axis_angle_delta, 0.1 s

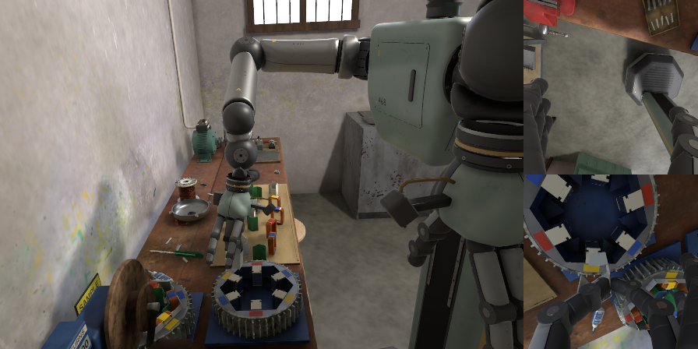R 507 -29 170, 17 16 -97, 42 88 22, 0, tips 0 -8 144, 23 80 145, 0 5 146, -23 80 145. L 303 451 399, 0 0 -100, 0 -100 0, 126, tips 0 76 145, 23 -74 147, 0 -74 147, -23 -74 147. Base. Camera 529 684 649, -13 -92 -38, -99 16 -4

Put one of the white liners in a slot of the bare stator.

right position: -0.4 4.9 -0.1; rotation: 0.10 -0.18 0.98 8.9; thumb: 0.0 0.9 -0.4; index: 0.0 0.1 0.0; middle: 0.0 -1.6 -0.8; ring: 0.0 0.1 0.0
left position: 0.0 0.0 0.1; rotation: 0.65 -0.73 0.21 0.1
base: 0.0 0.0 0.0
